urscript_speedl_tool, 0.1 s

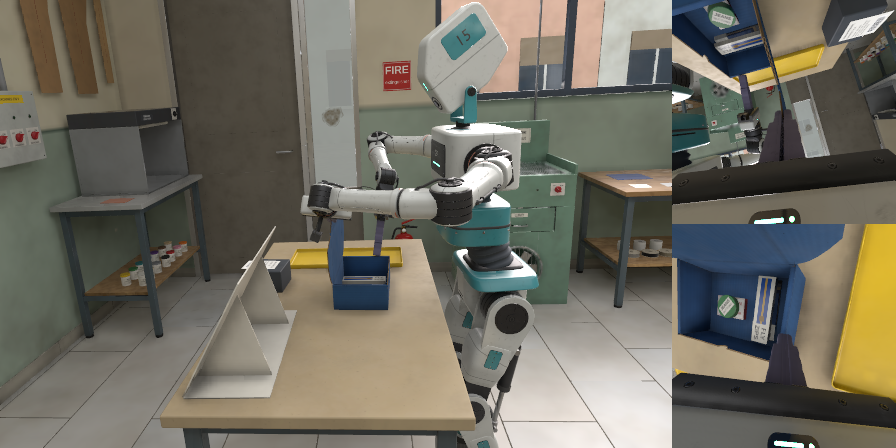R 111 536 1543, -18 93 -33, 11 35 93, 0. L -30 352 1336, 6 42 91, -99 -12 12, 2. Base. Camera 1427, -1 27 96, 100 5 0

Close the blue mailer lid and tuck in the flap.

speedl(in_tool([0.000, 0.000, 0.000, 0.00, 0.00, 0.00]), a=5) # right
rq_move(254) # right
speedl(in_tool([0.005, -0.047, 0.002, -0.52, 0.01, 1.04]), a=5) # left
rq_move(255) # left
set_base([0.000, 0.000, 0.00])
